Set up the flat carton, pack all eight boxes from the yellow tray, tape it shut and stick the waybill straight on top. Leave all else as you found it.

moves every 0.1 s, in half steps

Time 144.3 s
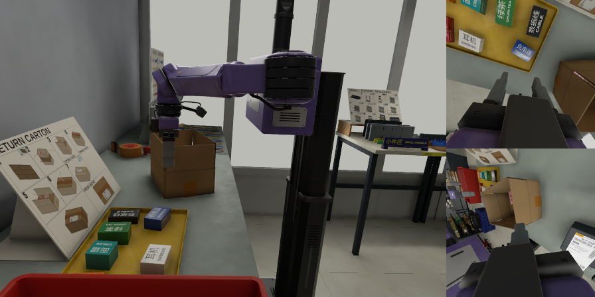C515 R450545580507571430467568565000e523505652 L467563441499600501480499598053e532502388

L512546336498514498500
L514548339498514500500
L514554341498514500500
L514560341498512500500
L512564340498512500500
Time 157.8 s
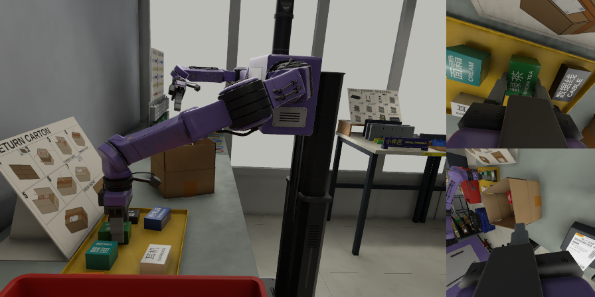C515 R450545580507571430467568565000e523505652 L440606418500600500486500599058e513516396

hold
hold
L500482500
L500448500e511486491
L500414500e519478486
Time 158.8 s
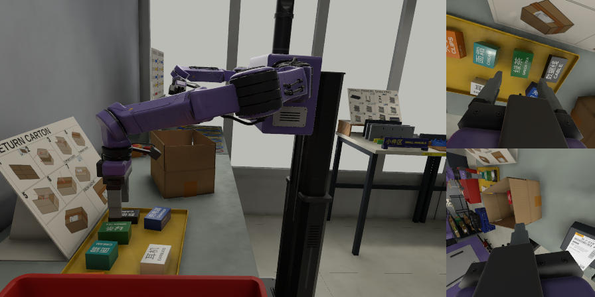C515 R450545580507571430467568565000e523505652 L440587418499600500486500599076e518510393

hold
hold
L502540502
L502578502
L502600502
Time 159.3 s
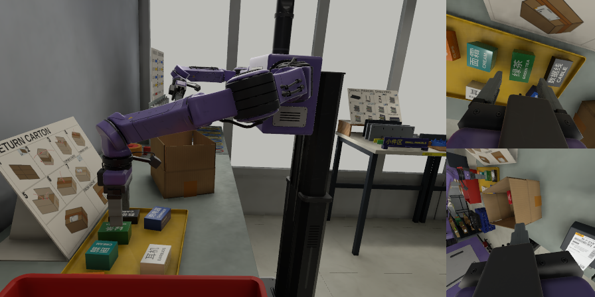C515 R450545580507571430467568565000e523505652 L441595418500600500486500599076e516511394

L498582500
L500550500e491522507
L500522500
hold
hold
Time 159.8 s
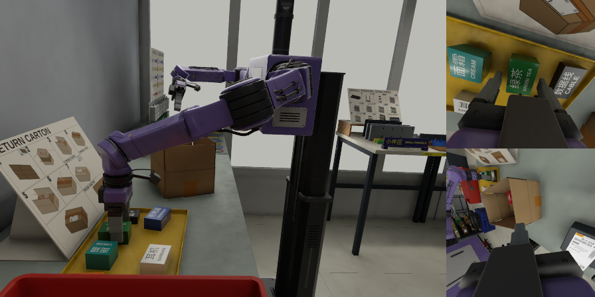C515 R450545580507571430467568565000e523505652 L440604418500600500486500599076e514516396

hold
L500500500500500500464
hold
hold
hold
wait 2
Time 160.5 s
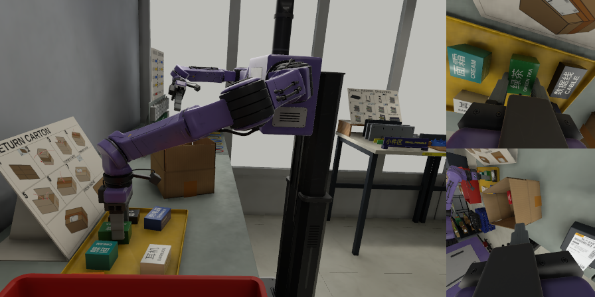C515 R450545580507571430467568565000e523505652 L440604418500600500486500599048e514516396

L499446506
L501394514500498500500
L502356542500494500500e517452486
L507360571500490498500e505458494
L509370597500486498500e488462503
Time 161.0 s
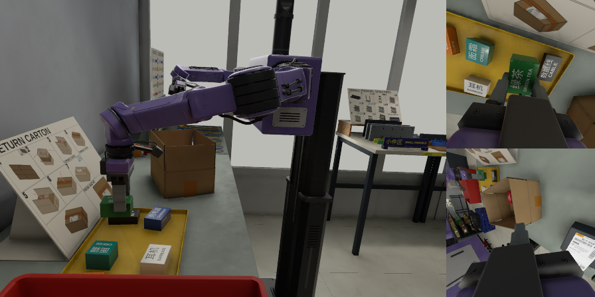C515 R450545580507571430467568565000e523505652 L441584424499600500484500599048e517509394

L508378607500486498500e472458515
L509384615500486498500e466452521
L510390620500486498500e457454528
L512404628500486498500
L513422636500486500500
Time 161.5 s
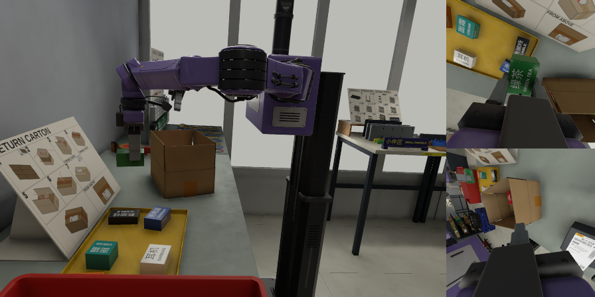C515 R450545580507571430467568565000e523505652 L443559449500600500473500596048e509499398

L512450648500488500500e432462560
L513472656500490500500e429468569
L513488660500492500500e424476583
L514494662500494500500e427474593
L514496662502494500500e430478604
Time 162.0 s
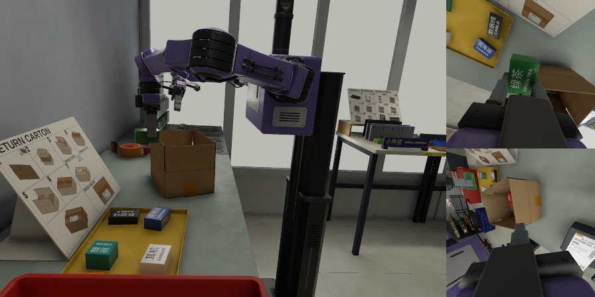C515 R449545580507571430467568565000e523505652 L445553479500600499466501594048e494491414

L514496664502494500500e435482614
L514496664502492500500e444486619
L514498664502492502500e451488632
L512498664502492502500e463492635
L513498654502494502500e473496634
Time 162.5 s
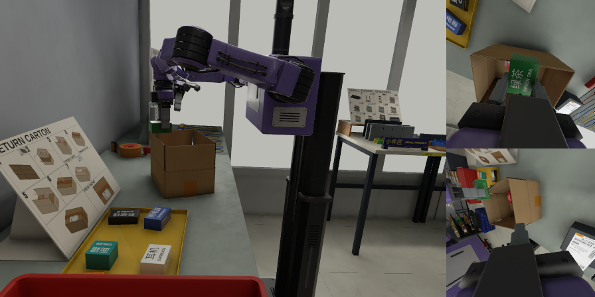C515 R449545580507571430467568565000e523505652 L448552515501600499461501592048e481488442

L510498607
L505498555
hold
hold
hold
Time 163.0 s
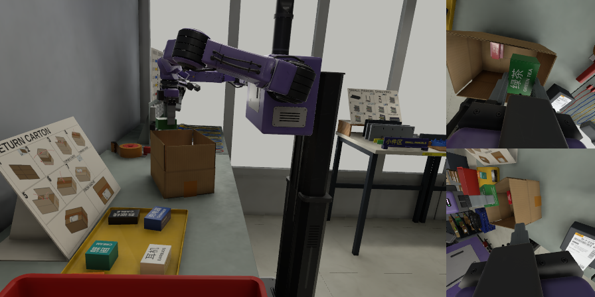C515 R450545580507571430467568565000e523505652 L450552532500600500459500591048e479488454

hold
hold
L500500502
hold
L500500500
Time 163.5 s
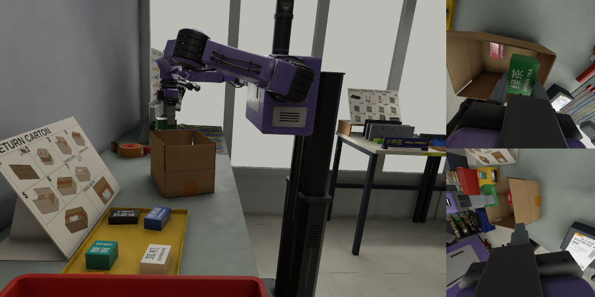C515 R450545580507571430467568565000e523505652 L450552532500600500459500591048e479488454

hold
hold
hold
hold
L500546498
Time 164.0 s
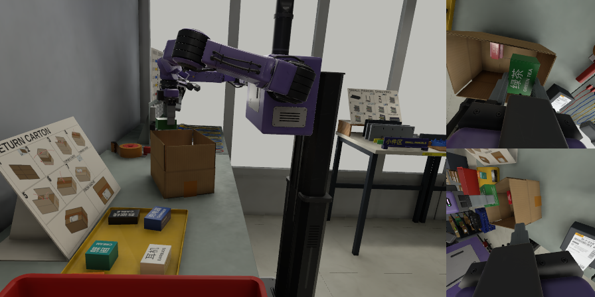C515 R450545580507571430467568565000e523505652 L450552532500600500459500591048e479488454

L500592498e490550501
L502632498e488570503
L500636498e490576503
L500638498e493576507
Re498500500 L502638498e497578512
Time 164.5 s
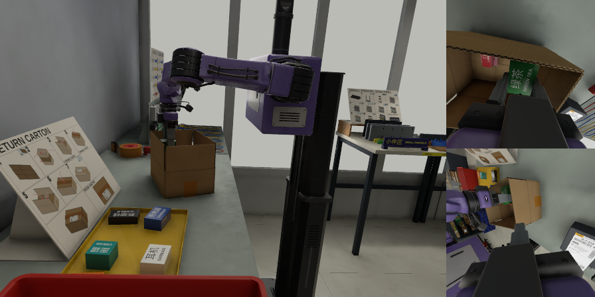C515 R449545580507571430467568565000e523505652 L449576532500600500459501591048e477501456

L504636498e501576512
L502628498e505574515
L500600498
L500568500
L500534500
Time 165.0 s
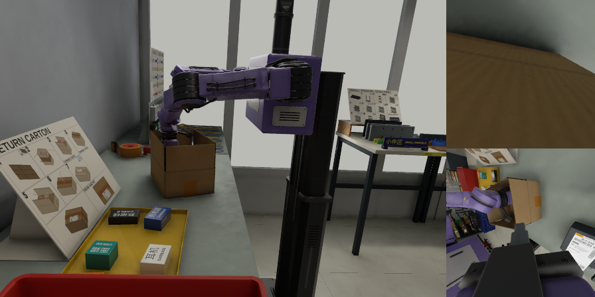C515 R449545580507571430467568565000e523505652 L450601532500600500459500591048e478515459

L500514498500498500515
L500502498
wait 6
L500500498
hold
hold
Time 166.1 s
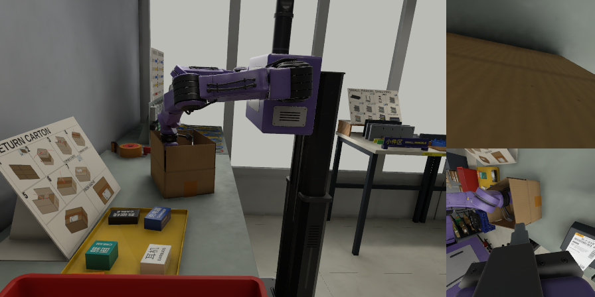C515 R450545580507571430467568565000e523505652 L450603532500600500458500591063e478516460

L500446498e498470482
L500390498e495440473
Re500504498 L500342500e495412469
L502336500e500408476
L500336498e506406480
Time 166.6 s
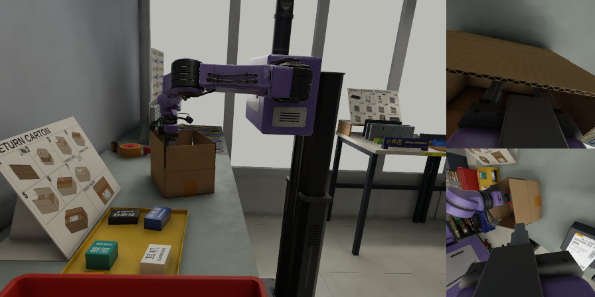C515 R450545580507571430467568565000e523505652 L450581531500600500458500591063e477504455

L501346492e510414481
L498376464500502498500e514430457
L499414428500504498503e517454429
L495456383500506498500e524476396
L494482355500508500500e534494375
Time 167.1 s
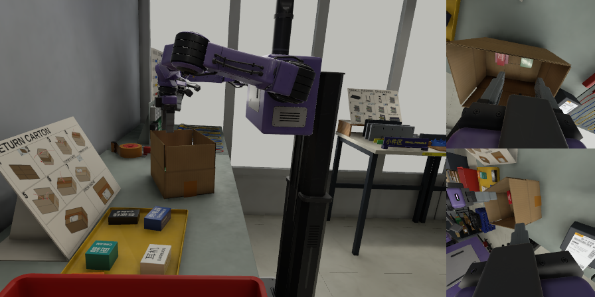C515 R450545580507571429467568565000e523505652 L450557521500600500460499592066e480490443

L494500339500508500500e545508366
L494504337498508498500e555514369
L494506337498508498500e564518378
L494508337498508498503e571518388
L494508337498508500500e579524395
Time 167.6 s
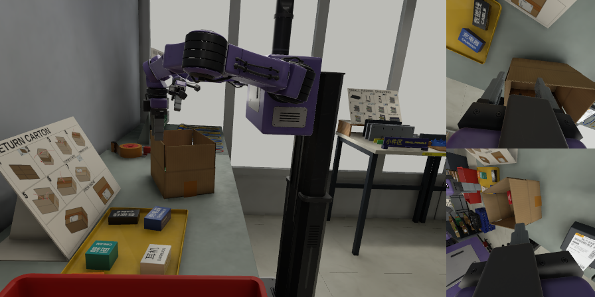C515 R450545580507571430467568565000e523505652 L448557490500600501465499594066e493493415

L496508337498508498500e581524407
L494510337498508498500e584524418
L494514337498508498500e585524428
L494522339498508500500e582524440
L496530339498508500500e577526449
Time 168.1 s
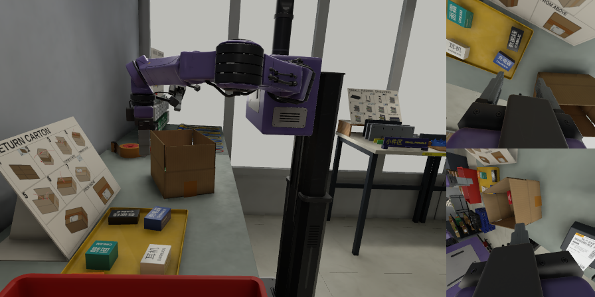C515 R450545580507571430467568565000e523506652 L446560451500600500472500596069e511498397

L495536341500508500500e570530459
L493540341500508500500
L493546343500508500500
L495550345498508500500
L495554349498508500500
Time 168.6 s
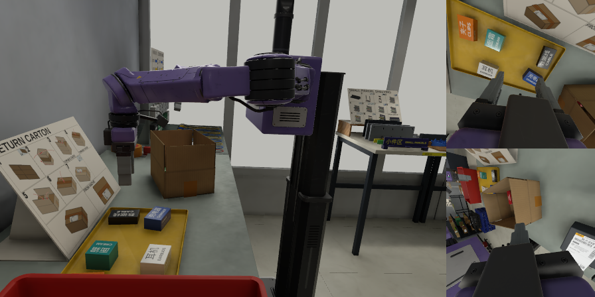C515 R450545580507571430467568565000e523505652 L445569417500600501478499598069e524504390

L494560351498506500500
L494564351498506502500e508522499
L494568351498506502500e498524502
L494568353498508502500e485528507
L493564361e467526513
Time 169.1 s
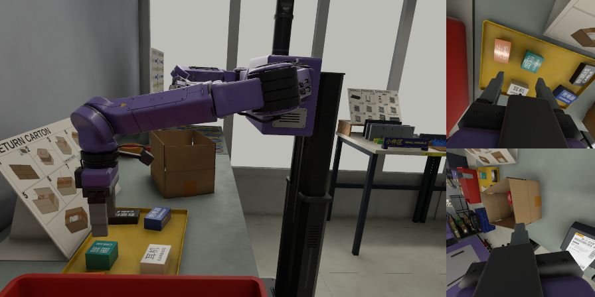C515 R450545580507571430467568565000e523506652 L444583384501600500483500599069e525508390

L493544405500504502500e475522512
L497522451e485510507
L497504490498502502500
hold
L500498502
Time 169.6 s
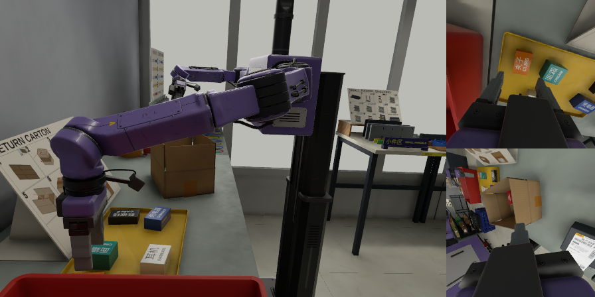C515 R449545580507571430467568565000e523505652 L443588371500600500485500599069e521511392

L500506500
L498532500
L498560502500502500500
L496582504
L498584504500504500500
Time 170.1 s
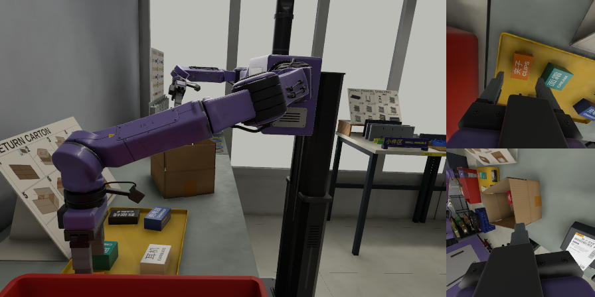C515 R450545580507571430467568565000e523505652 L443595372500600500486500599069e519513393

L498570502
L500550502
L500528498
L500512500
hold
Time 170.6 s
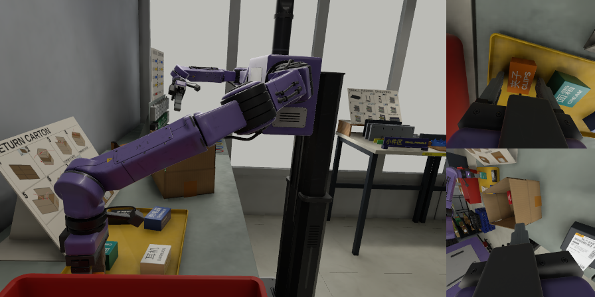C515 R450545580507571430467568565000e523505652 L443607372500600500487500599069e515517396

hold
hold
L500500500500500500465
hold
hold
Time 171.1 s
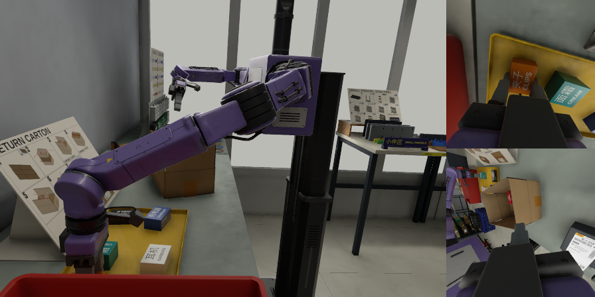C515 R450545580507571430467568565000e523505652 L443607372500600500487500599043e515517396

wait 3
L501450506e519480486
L500402518500498500500e539464476
L501376552500496500500
L505390591500494500500
L506410625500492498500
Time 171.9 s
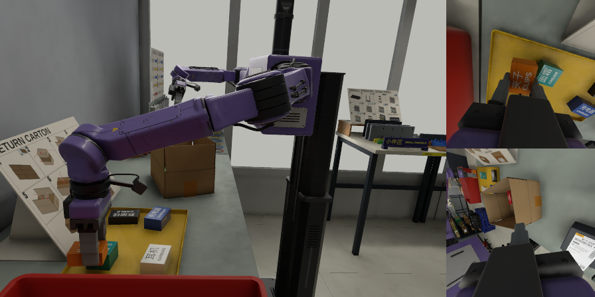C515 R450545580507571430467568565000e523505652 L443593377500600500486500599043e522511391

L507420637502492498500
L506426643502490498500
L506428643502490498500e500480498
L508430645500490498500e487484505
L508430647502492498500
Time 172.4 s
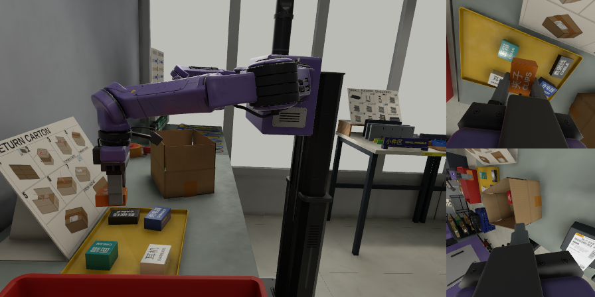C515 R449545580507571430467568565000e523505652 L444575407500600500479500598043e525505390

L508434649500492500500
L506438649502490500500
L506442649500490500500e445470529
L507444651502490498500e436474536
L507454653500492498500
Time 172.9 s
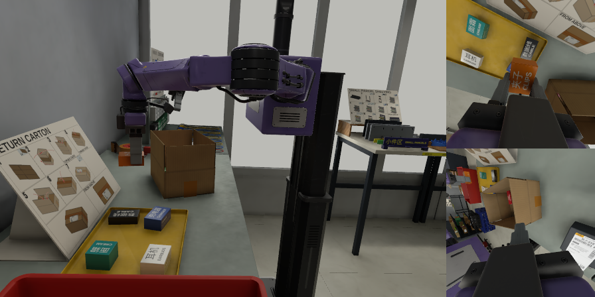C515 R450545580507571430467568565000e523506652 L445562439500600500472500596043e515499395

L507464655502492498500
L507480657500492500500e419470566
L507488659e418476576
L508496662502494500500e419480587
L507496659502494500500e422480597
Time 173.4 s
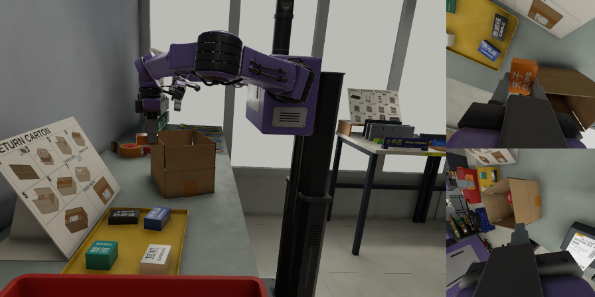C515 R450545580507571430467568565000e523505652 L447556477501600499467501594043e497493410

L507498659502492502500e427484605
L507496659502492502500e435484614
L509498660e442486625
L509496660502494500500e451490632
L506496661502494502500e461496637
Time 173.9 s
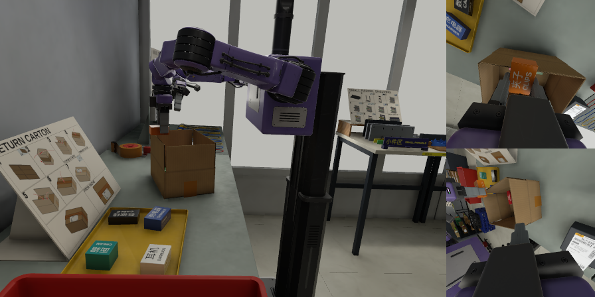C515 R449545580507571430467568565000e523505652 L449555511501600499462501592043e483489436

L507496651502492502500e473498634
L504496607
L503498553
hold
hold
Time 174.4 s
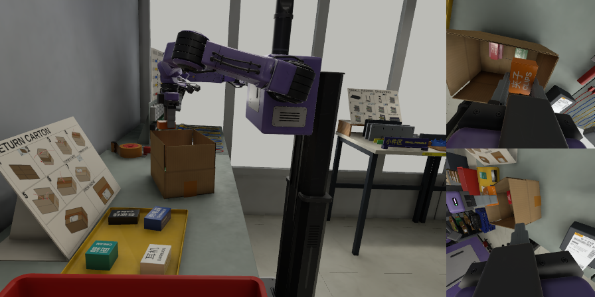C515 R450545580507571430467568565000e523505652 L450555533500600500458500591043e479489454

hold
hold
hold
L498500504
hold
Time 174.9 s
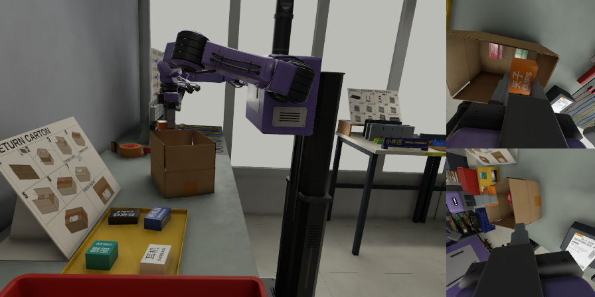C515 R450545580507571430467568565000e523505652 L450555532500600500458500591043e479489454

hold
hold
hold
hold
L500548500
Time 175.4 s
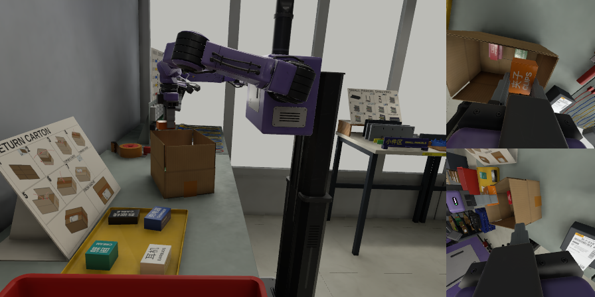C515 R450545580507571430467568565000e523505652 L449555532500600500458500591043e479489454

L502598500e489556505
L502640498e487580507
L502646498e491582505
Re500502500 L502644498e495578512
L504638498e498576516
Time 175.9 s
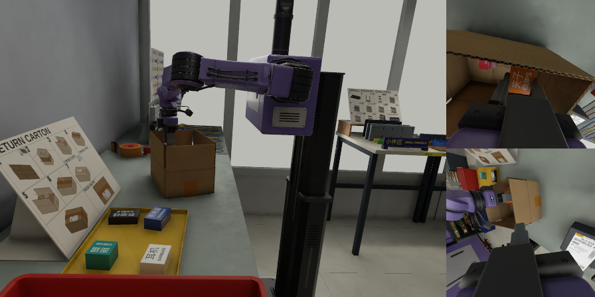C515 R449545580507571430467568565000e523506652 L450581532500600500458500591043e477503456

L504608498e501564512
L502574498
L500536500
L500514500500500500514
hold
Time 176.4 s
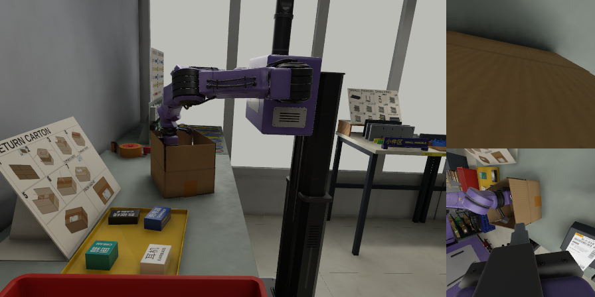C515 R449545580507571430467568565000e523506652 L450597532500600500458500591055e477512459

hold
hold
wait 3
L500500498
L500500496
hold
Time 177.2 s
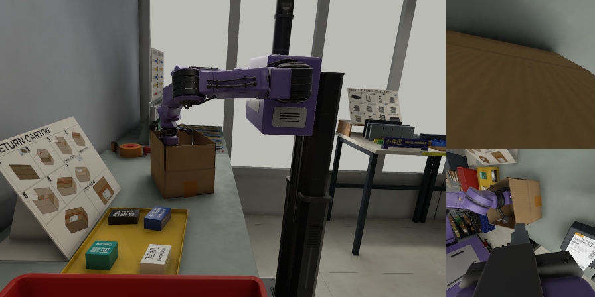C515 R450545580507571430467568565000e523506652 L450597532500600500458500591057e477512458

hold
hold
L500446500
Re500498500 L500392500e498438482
L500346500e500416476
L502342498e504418480
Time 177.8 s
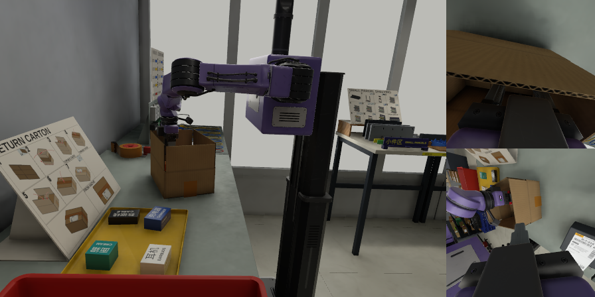C515 R449545580507571430467568565000e523505652 L450586532500600500458500591057e477504456

L501350492500504500500e508420481
L502366482500512500500e513426471
L504406454500530498500e513456451
L507444426500548498503e513486427
L510480402498564498500e517510403
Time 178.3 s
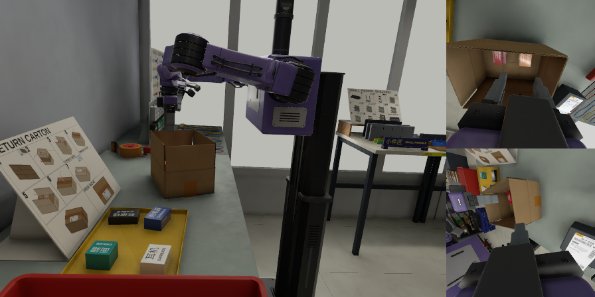C515 R450545580507571430467568565000e523506652 L451557526500600501472499596060e480491447

L511496391498572498500e522524398
L511504387498574500500e530528394
L511506387498574500503e536530399
L513506387500574500500e544530402
L513506387498576498500e550536404
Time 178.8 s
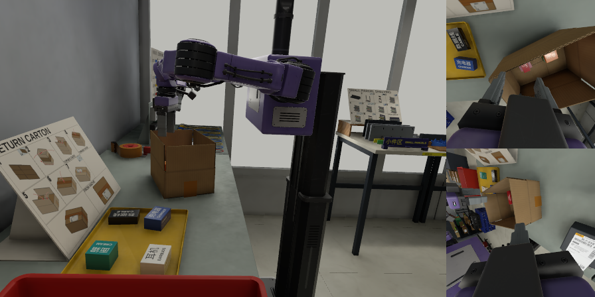C515 R449545580507571430467568565000e523505652 L453557502499600501527500596063e486497424

L513506385498576498500e557536407
L511506385498576498503e563532414
L511506385498574498500e568528418
L511504387500574500500e571528427
L513506387498576500500e575524431
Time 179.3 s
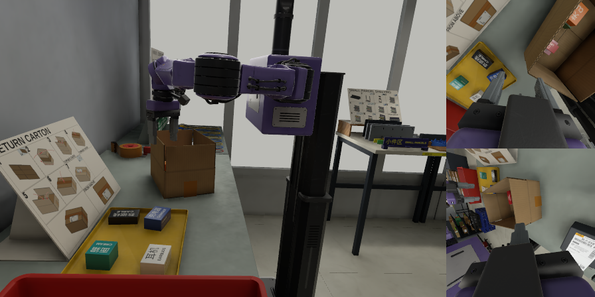C515 R449545580507571430467568565000e523505652 L455558477500600501574500567066e500504405

L513512387498576500500e578526439
L513530387498576500500e582530444
L511556391500574498503e581538452
L510588396500568498500
L509610404500564500500
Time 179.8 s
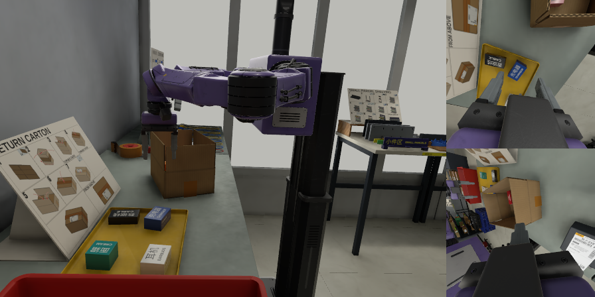C515 R450545580507571430467568565000e523505652 L458566453500600501599500516069e517511393

L511626411498558500500
L510626421498550502500
L507590446498534502500
L503546474500516502500
hold
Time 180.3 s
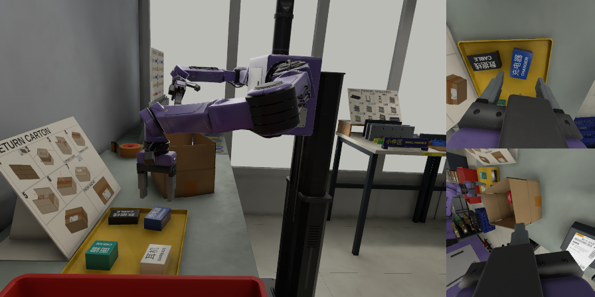C515 R450545580507571430467568565000e523505652 L459588438500600500599500484069e526516390

hold
hold
hold
hold
L500530500500500500503
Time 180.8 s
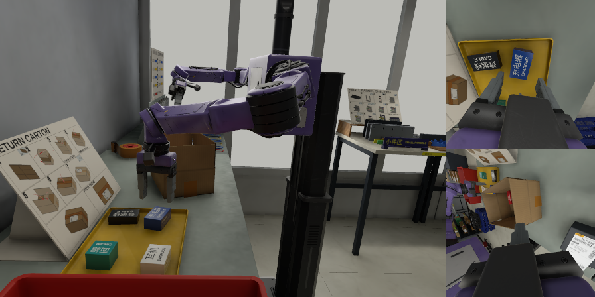C515 R450545580507571430467568565000e523505652 L459588438500600500599500483069e526516390

L502560502500502500507e493526507
L502586504
L502584504
L500570502
L502550500
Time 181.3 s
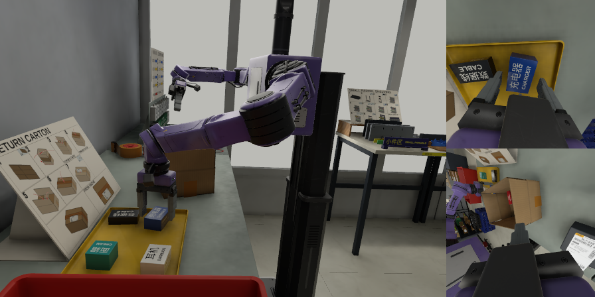C515 R449545580507571430467568565000e523505652 L459602438500600500598500483076e524522392

L500526500
hold
hold
hold
L500500500500500500464
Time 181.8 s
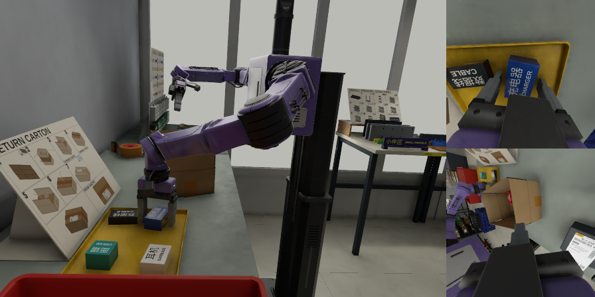C515 R450545580507571430467568565000e523505652 L459607438500600500598500483076e524523393

hold
hold
hold
hold
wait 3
L500450504500502500500
